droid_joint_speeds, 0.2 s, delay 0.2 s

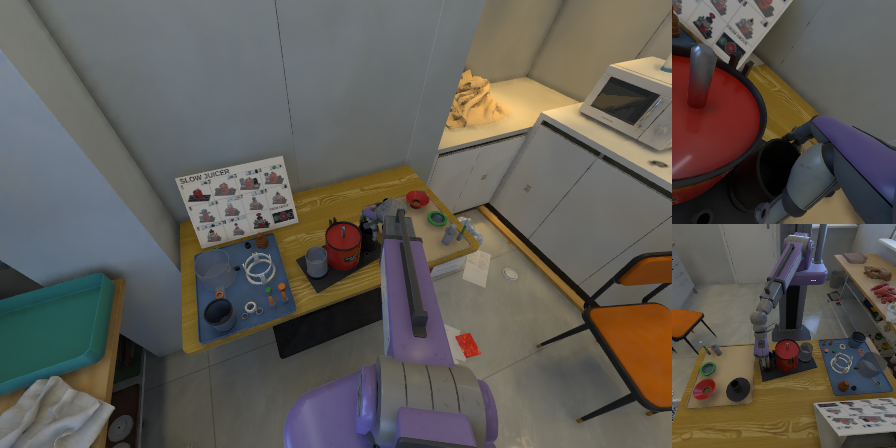R joints 26 74 91 25 -44 -43, 649 -223 833, -2 0 -100, 100 5 -2, 84, tips 15 -4 122, 24 96 121, 6 93 123, -8 28 66, -17 31 57. Torso joints 694. Base. Head -20 49. Camera 29 143 1672, 62 -23 -75, -35 -94 0

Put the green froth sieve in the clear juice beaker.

[0.00, 0.00, 0.000, 0.00, 0.00, 0.00, 0.01, 0.000, 0.007, -0.003, 0.000, 0.000, 0.000, 0.000, 0.000, 0.000, 0.000, 0.002, 0.010, 0.000, 0.001, 0.003, 0.000, 0.000, 0.000, 0.00, 0.00, 0.00]
